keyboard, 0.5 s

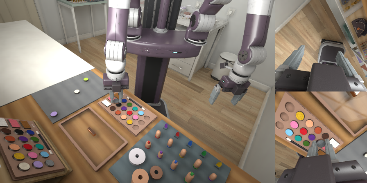R -56 453 470, -1 100 1, -99 0 -16, 24. L 416 440 481, 0 100 0, -100 0 -2, 94. Base. Camera 1265, 5 65 76, 100 -8 0

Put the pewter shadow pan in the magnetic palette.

R> d107 f11 s33 q2 x24
